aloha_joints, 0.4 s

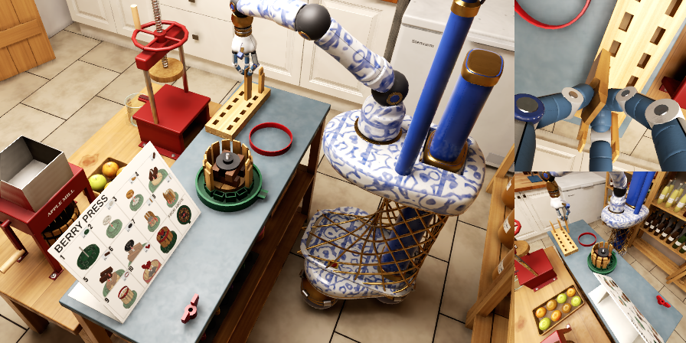R joints -31 47 -56 81 38 76 -17, 570 -21 233, -7 1 -100, 98 -19 -7, 4, tips 0 -15 147, 6 5 146, -7 4 146. Torso joints 580. Base. Camera -34 1184 1164, 28 -61 -74, -90 -43 1
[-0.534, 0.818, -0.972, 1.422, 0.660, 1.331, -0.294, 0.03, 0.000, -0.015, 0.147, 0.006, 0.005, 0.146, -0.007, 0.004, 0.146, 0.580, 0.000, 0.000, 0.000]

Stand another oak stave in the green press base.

[-0.889, 0.673, -1.047, 1.742, 0.639, 1.196, -0.037, 0.00, 0.000, -0.005, 0.142, 0.000, -0.003, 0.142, 0.000, -0.003, 0.141, 0.579, 0.000, 0.000, 0.000]
